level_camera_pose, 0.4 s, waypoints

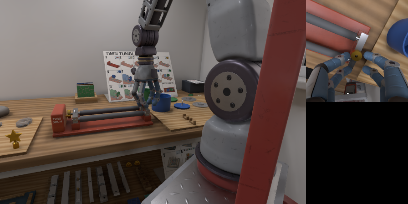R -17 210 699, 5 100 -5, 72 0 70, 29, tips 18 -22 147, 18 23 146, -18 20 146, -18 -20 146. Base. Camera 290, 1 28 96, 100 -3 0
R496553425505600495572500570029t500500500i500500500m500500500r500500500 B500500500

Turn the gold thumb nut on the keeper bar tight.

R497553428507600500492501600029m500502501r500498500
